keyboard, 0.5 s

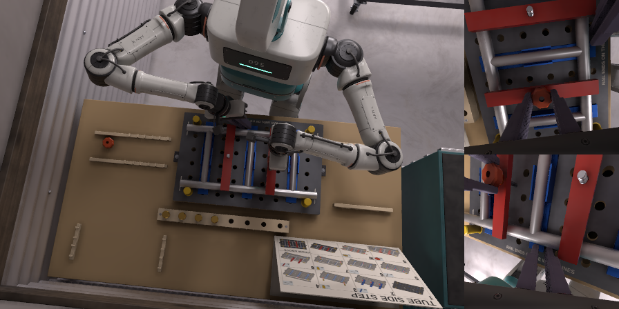R 40 1223 409, 46 88 -4, -88 47 9, 13. L 130 1185 278, 0 100 0, 8 0 100, 35. Base. Camera 2110, -1 97 24, 100 1 0

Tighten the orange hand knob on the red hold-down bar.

L> z12
